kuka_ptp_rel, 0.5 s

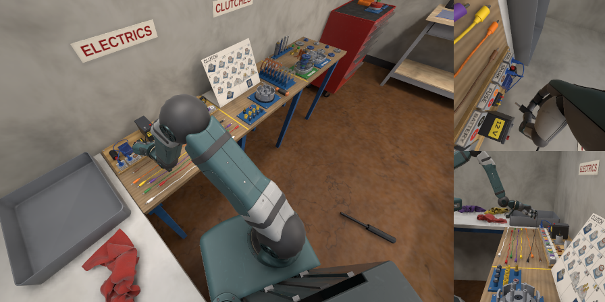R joints -35 45 111 -51 -68, 620 357 985, 90 -5 -42, 12 98 14, 0, tips 19 36 106, 19 56 108, 6 45 63. Torso joints 686. Base. Camera 10 151 1629, 56 -18 -81, -30 -95 0

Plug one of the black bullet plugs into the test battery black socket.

PTP_REL {A1 1.66, A2 8.78, A3 -12.57, A4 -0.68, A5 -13.11}
